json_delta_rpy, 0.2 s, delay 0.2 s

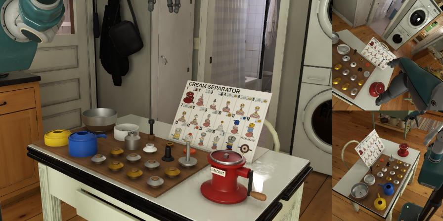R 321 -386 1355, 0 0 -100, 100 0 0, 96, tips 15 -12 123, 24 105 124, 6 106 125, -10 40 70, -21 38 65. Camera -517 -962 1329, 80 53 -27, 56 -83 2

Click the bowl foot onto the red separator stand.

{"arm": {"position": {"x": 8.1, "y": -0.4, "z": -19.9}, "rotation": {"roll": 0.0, "pitch": 0.1, "yaw": -2.5}, "grip": 0.89, "thumb": {"thumb_x": 0.1, "thumb_y": 8.4, "thumb_z": 0.5}, "index": {"index_x": 0.0, "index_y": -10.2, "index_z": 0.7}, "middle": {"middle_x": 0.0, "middle_y": -8.7, "middle_z": 0.0}, "ring": {"ring_x": 0.2, "ring_y": -0.1, "ring_z": -1.7}, "little": {"little_x": -0.2, "little_y": 0.2, "little_z": -2.2}}}
